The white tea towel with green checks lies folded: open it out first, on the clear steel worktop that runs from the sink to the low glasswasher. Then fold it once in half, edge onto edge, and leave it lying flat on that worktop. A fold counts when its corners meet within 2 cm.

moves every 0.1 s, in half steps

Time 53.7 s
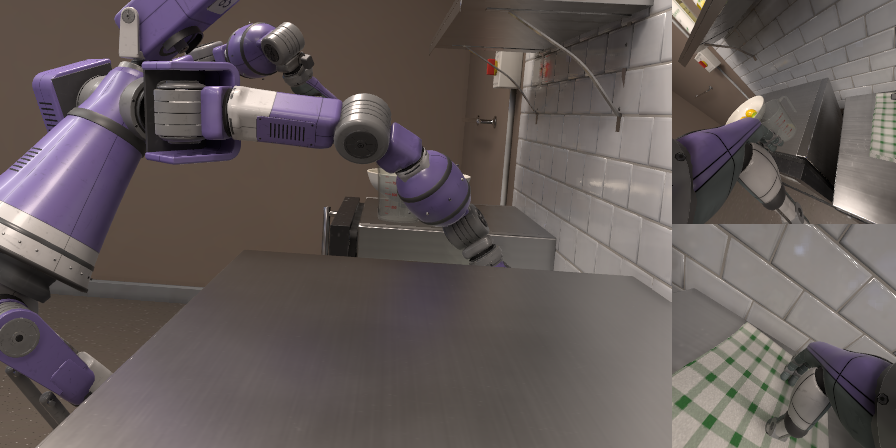C508 R590599610500600500599500485057t515511624i521583626m504583625r488584622e512506584 L492516673500600500425500434096t515512623i521394624m504394625r487393622e423477713

R500502500
hold
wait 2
R500500500499500502500
R500502500
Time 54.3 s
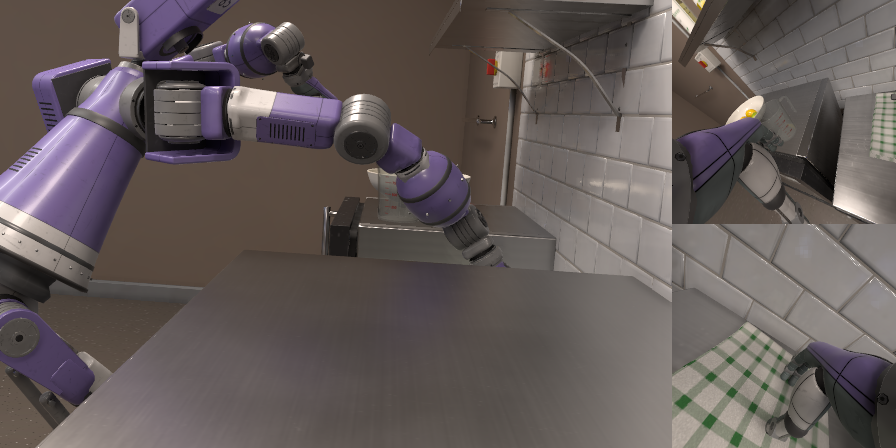C508 R590599610500600500599500485057t515511624i521583626m504583625r488584622e512507585 L492516673500600500425500434096t515512623i521394624m504394625r487393622e423477713

R500504500
R500504500
hold
hold
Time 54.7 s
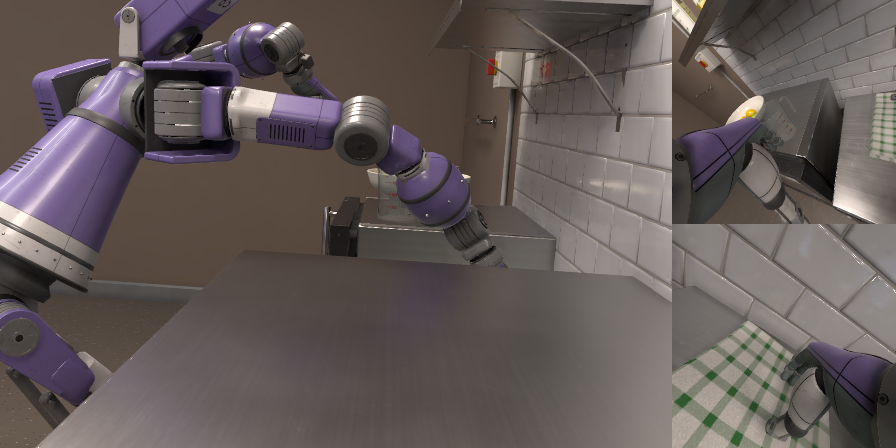C508 R590600610500600500599500485057t515511624i521583626m504583625r488584622e512507585 L492516673500600500425500434096t515512623i521394624m504394625r487393622e423477713

hold
R482502503
R454504507
R435504510
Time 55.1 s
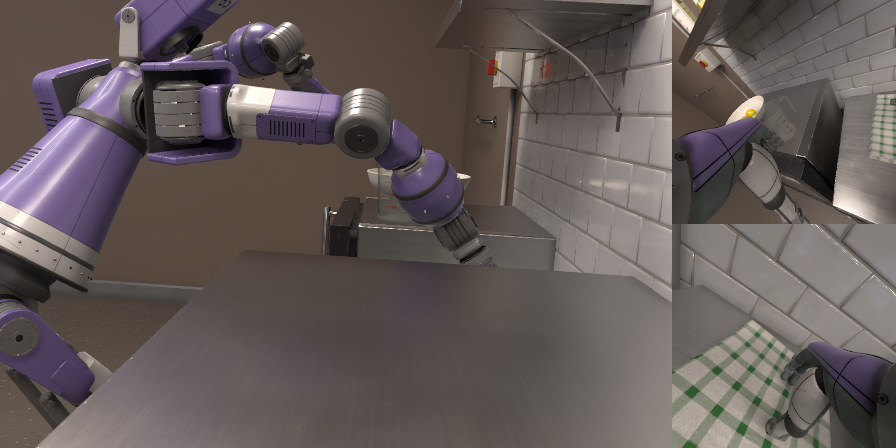C508 R584600611500600500599500485058t515511624i521583626m504583625r488584622e512504583 L492516673500600500425500434096t515512623i521394624m504394625r487393622e423477713

R431504510
R431506510
R431504510
R446504507
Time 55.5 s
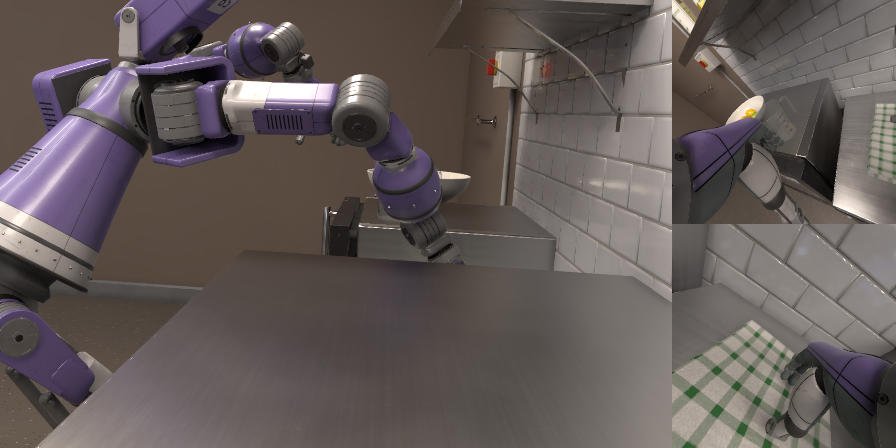C508 R569600614500600500599500485058t515511624i521583626m504583625r488584622e511499577 L492516673500600500425500434096t515512623i521394624m504394625r487393622e423477713

Ri500499500
R496504500m500499500
hold
Rt500501501
R507486497t500502500r500495500
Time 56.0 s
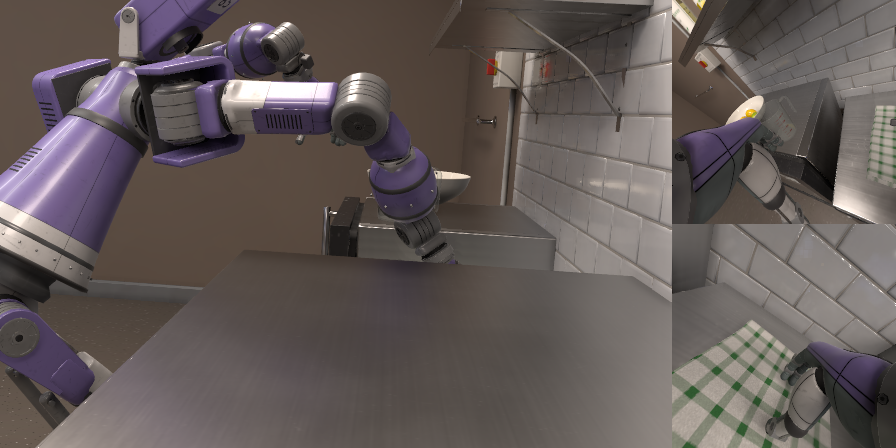C508 R568600614500600500599500485057t515511624i521583626m504583625r488584622e511498576 L492516673500600500425500434096t515512623i521394624m504394625r487393622e423477713

R518456494t501512499i500494499m500497499r500494500
R540452489501500503500t501521497i500489499m500495499
R562472486501500505500t501524495i500486498m500492499r500496500
R577490486500500507500t499492501i500503501m500500501r500502500
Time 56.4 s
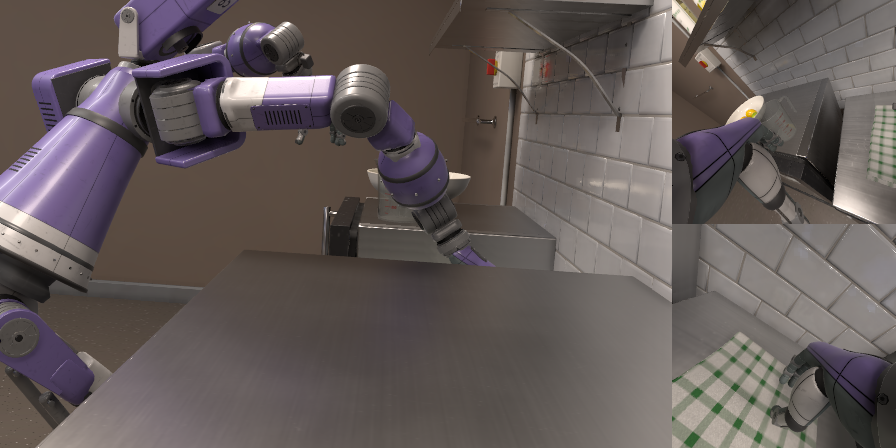C508 R576592612498600500599502485031t516530622i521573625m504578624r488578622e510495575 L492516673500600500425500434096t515512623i521394624m504394625r487393622e423477713

R581494486501500505500
R560496490501500503500i500509501
R528498496
hold
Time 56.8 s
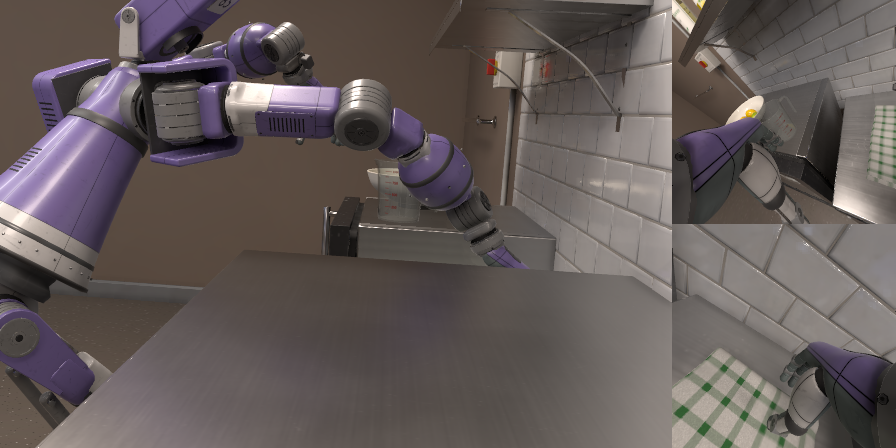C508 R588592610494600501599506485051t515514625i521580626m504580625r488580622e512501581 L492516673500600500425500434096t515512623i521394624m504394625r487393622e423477713

hold
hold
R503510499
R507528500
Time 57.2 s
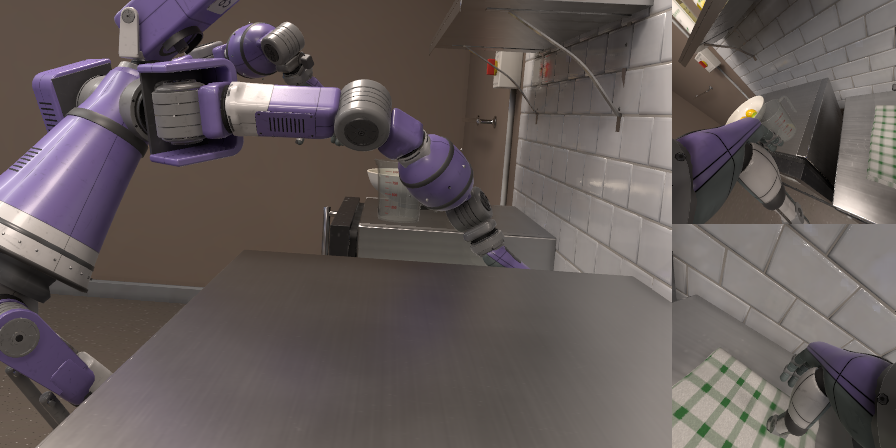C508 R588592610495600501599505485052t515514625i521581626m504580625r488580622e512501582 L492516673500600500425500434096t515512623i521394624m504394625r487393622e423477713

R512538500
R511540502
R507532500
R504518500
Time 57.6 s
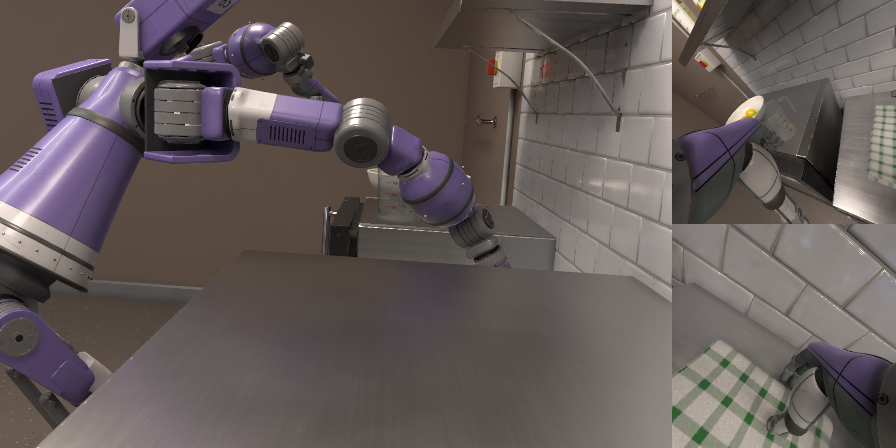C508 R590600610495600501599506485052t515514625i521581626m504580625r488580622e512509586 L492516673500600500425500434096t515512623i521394624m504394625r487393622e423477713

R501508498
R498508499
hold
R498506499
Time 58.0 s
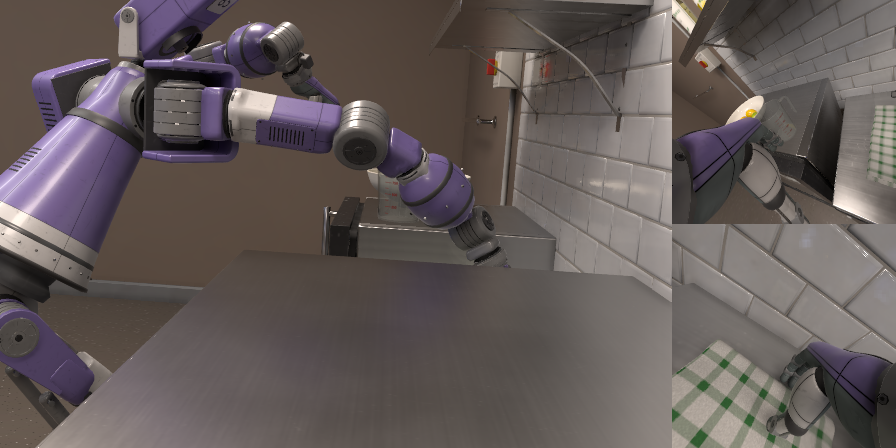C508 R590600610496600501599505485051t515513625i521579625m504579625r488580622e512509586 L492516673500600500425500434096t515512623i521394624m504394625r487393622e423477713

Rm500502500
hold
Ri501502500
Rt501500499
Rt501501499i501501500r500499500
Rt500505500i500496500m500496500r500495500
R498506499500500504500t500506500i500495500m500495500r500494500
Rt500510500i500489500m500490500r500490500
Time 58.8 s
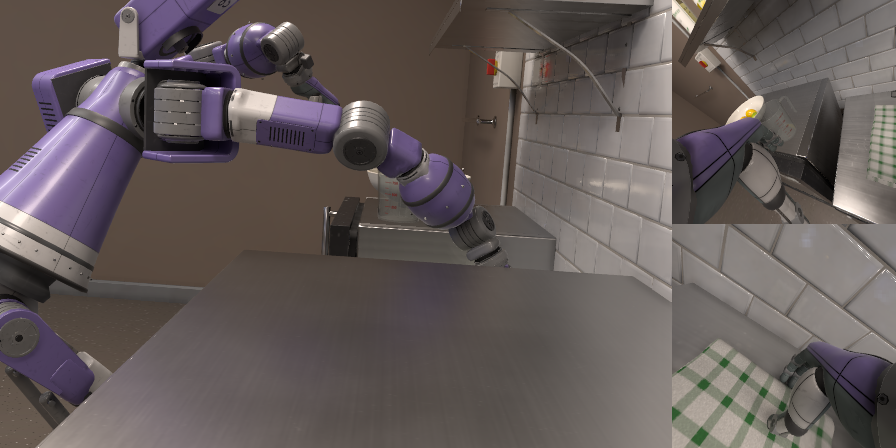C508 R591600610495600501599505485047t515516624i521578625m504578625r488576622e512510586 L492516673500600500425500434096t515512623i521394624m504394625r487393622e423477713

Rt500511500i500488500m500489500r500488500
R496506500t500510500i500488500m500489500r500490500
Rt500508500i500496500m500496500
Rt500503500i500495500m500495500
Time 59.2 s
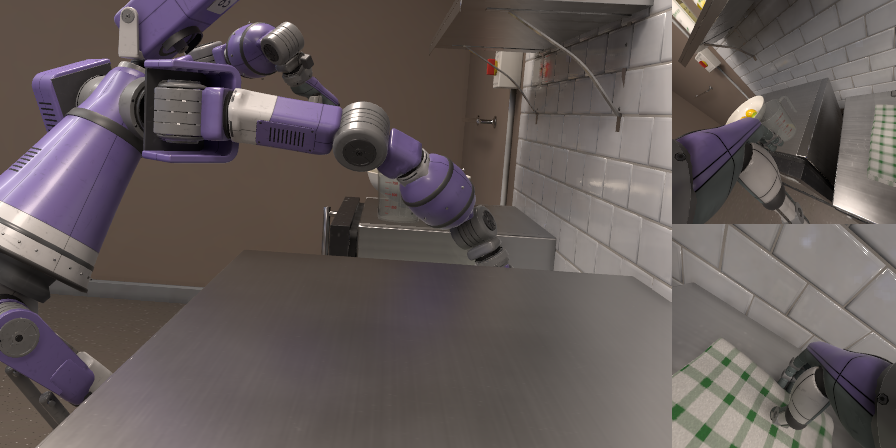C508 R591600610494600501599506485026t515526624i521567625m504567625r488565622e512510587 L492516673500600500425500434096t515512623i521394624m504394625r487393622e423477713

Rt500504500
Rt501507498i500496499m500498499r500497500
Rt502521494i499489497m500494498r500496500
Rt503531488i499483494m500491496r500496500
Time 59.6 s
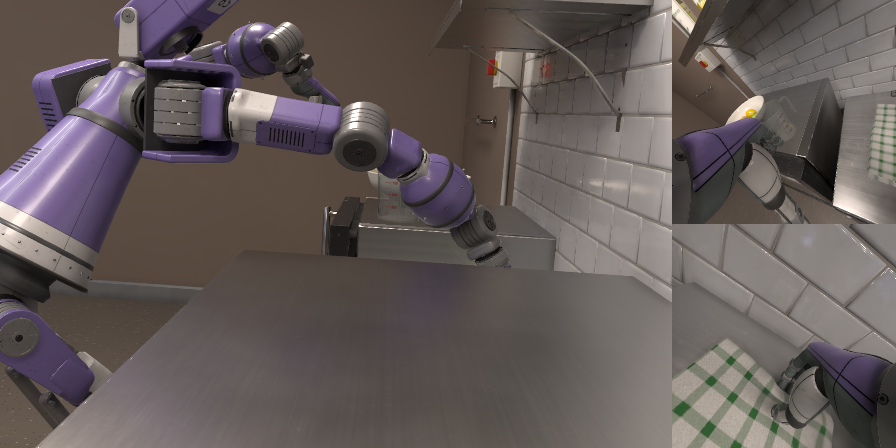C508 R590600610494600501599506485021t515528624i521565625m504565625r488563622e512510587 L492516673500600500425500434096t515512623i521394624m504394625r487393622e423477713

R498506499t503525490i499486495m500492497
Rt502520491i500487495m500493498r500498500
Rt502517492i500487495
R499506497t502518492i500486495m500493498r500498500
Rt502519491i499485494r500497500
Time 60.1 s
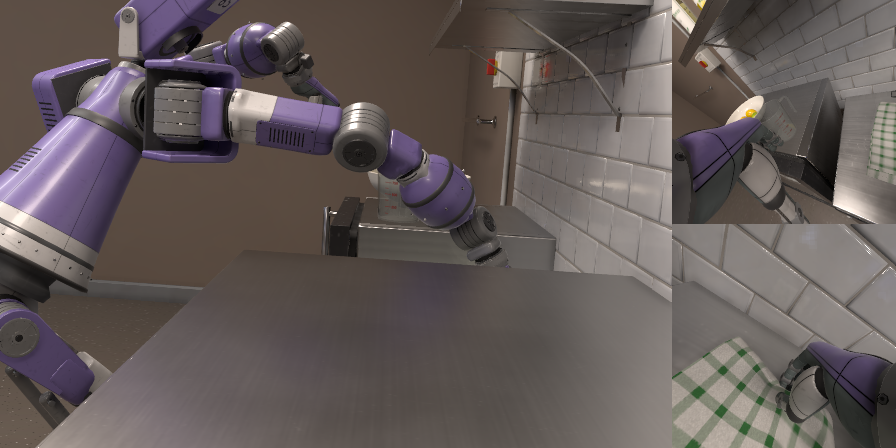C508 R590601610494600501599506485000t517544620i521559624m504559624r488558622e512510587 L492516673500600500425500434096t515512623i521394624m504394625r487393622e423477713

R498506499i499484494m501492497
Rt502520491r500497499
hold
Ri499483494m500492497
Rt502521490m500491497r500498500
R500506500r500497500
Rt502522489i498482492m500491496
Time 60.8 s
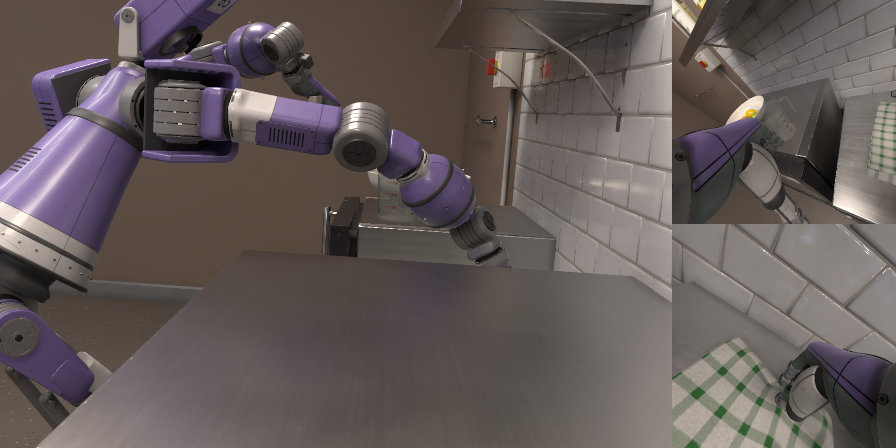C508 R590601610494600501599506485000t517543621i522559625m504558625r487556622e512510587 L492516673500600500425500434096t515512623i521394624m504394625r487393622e423477713

Rm500490496r500497499
hold
hold
R495502497t503523489i500481493
R475480499499500497500
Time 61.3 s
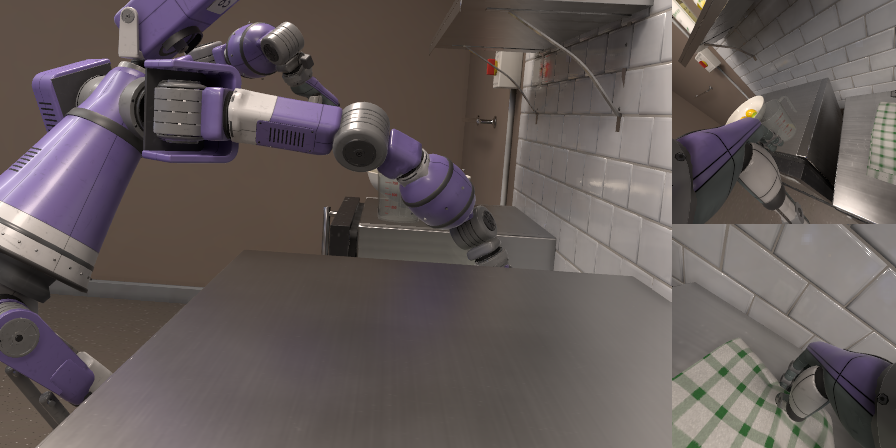C508 R590600610494600501599506485000t516544621i521559625m503558625r487555622e512510586 L492516673500600500425500434096t515512623i521394624m504394625r487393622e423477713

R455456501499500495500i499481492
R444440503499500495500t502524488i497480492m501489496r500497500
R447442503500500496500
R468464502m501489495
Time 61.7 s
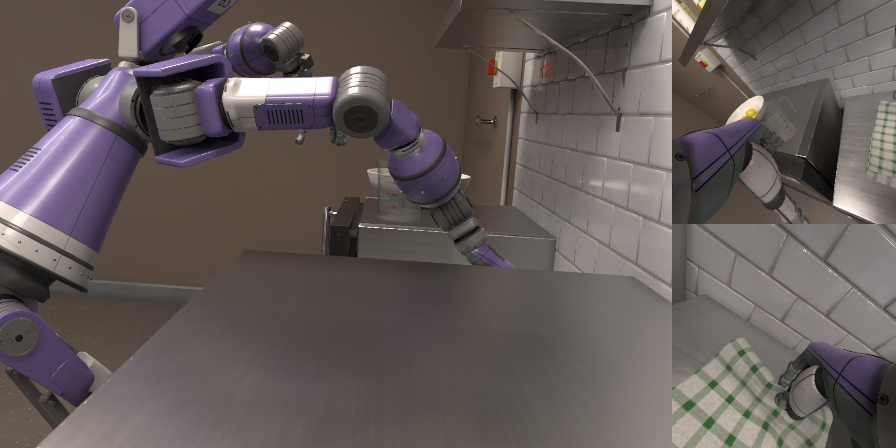C508 R580590610498600500599502485000t517543622i522559626m503557626r487553622e510494577 L492516673500600500425500434096t515512623i521394624m504394625r487393622e423477713

R488488500t502525487i498479491
Rr501498499
hold
hold
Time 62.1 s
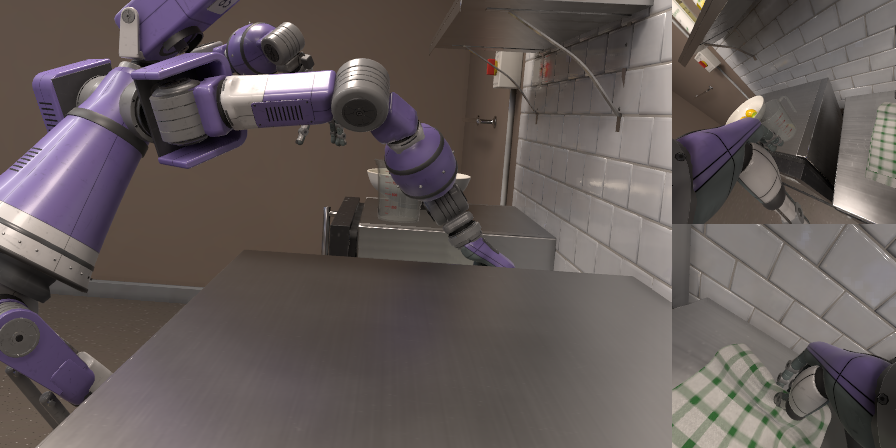C508 R579588610498600501599502485000t518543622i525558626m503557626r487552622e510492575 L492516673500600500425500434096t515512623i521394624m504394625r487393622e423477713

Rt501526487m501489495
hold
hold
R487482494498510499500
R470458484498526499500
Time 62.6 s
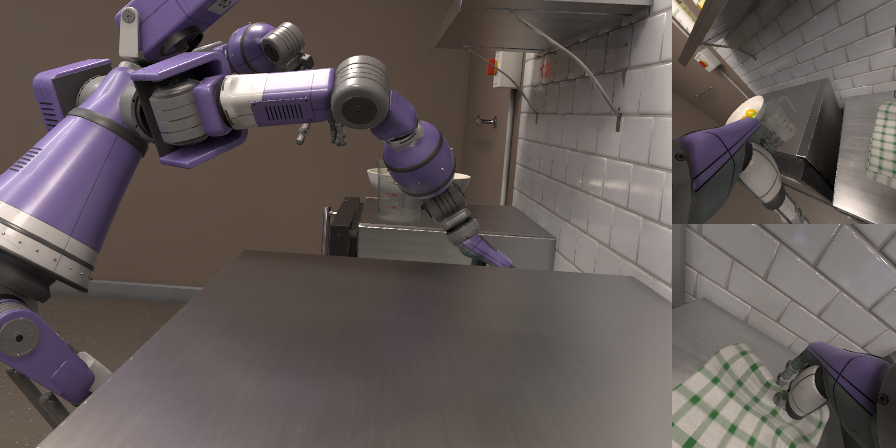C508 R577585610499600500598501479000t519543622i525558626m503557626r488552622e510491575 L492516673500600500425500434096t515512623i521394624m504394625r487393622e423477713

R463444475499534497500
R468446471499536497500r500498500
R478452468500538500500
R486458466499538502500
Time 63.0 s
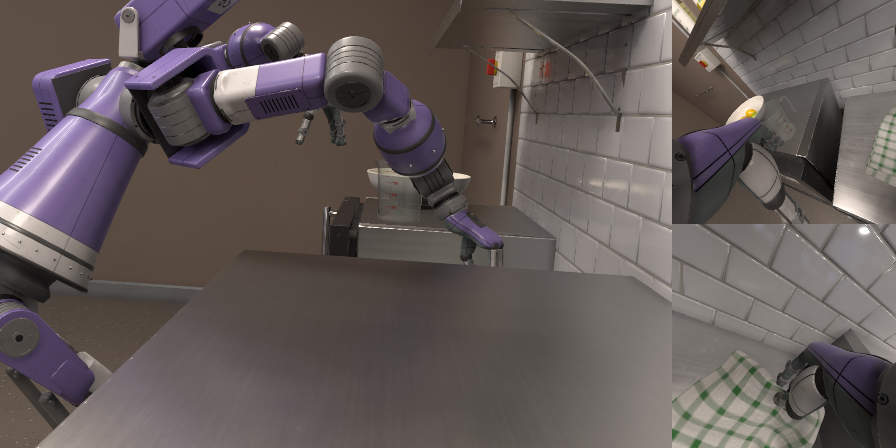C508 R571574603500600500589500454000t518543622i526558626m503557626r487551622e507485568 L492516673500600500425500434096t515512623i521394624m504394625r487393622e423477713

R492460463499536502500
R495462462499536502500
R498462461500538500500
R498462461498536499500
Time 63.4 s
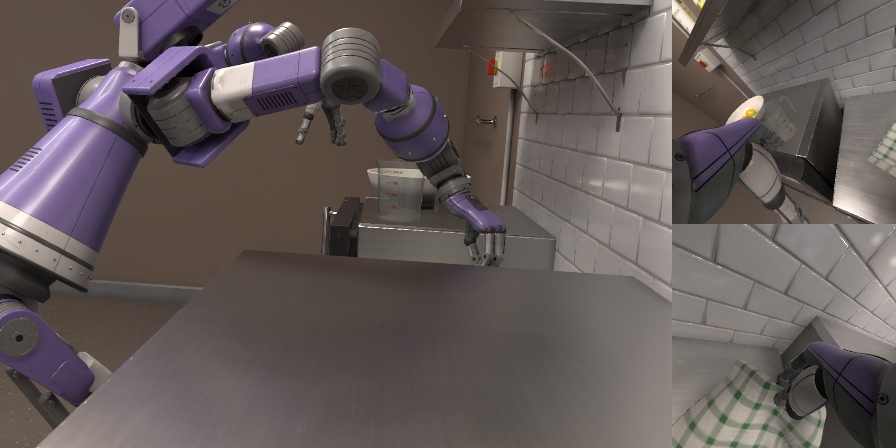C508 R570566595500600501573500431000t518543622i526558626m503557626r487551622e505482565 L492516673500600500425500434096t515512623i521394624m504394625r487393622e423477713

R499460455497536501500
R501456449499536502500
R502452443500536500500
R502450438500536500500
